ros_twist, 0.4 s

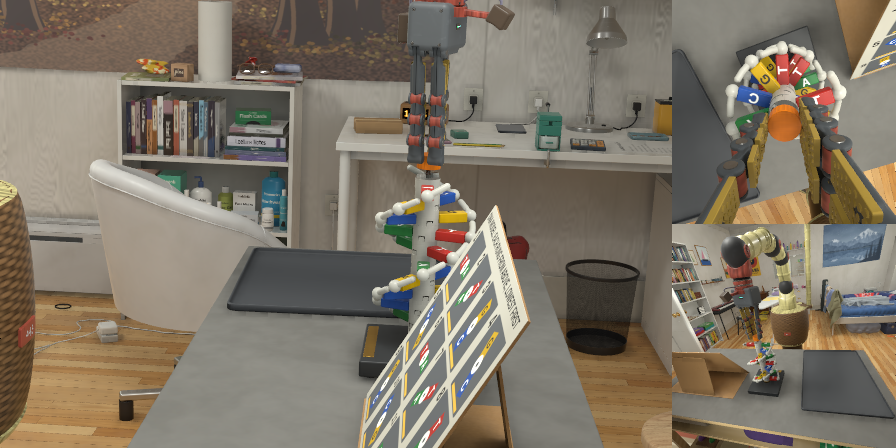R 740 -26 291, 0 0 -100, -32 -95 0, 28. Camera 696 -1428 527, -5 97 -24, 100 6 3

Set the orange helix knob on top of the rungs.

twist: {linear: {x: 0.000, y: 0.001, z: -0.009}, angular: {x: 0.00, y: 0.00, z: 0.00}}
gripper: {position: 0.001}
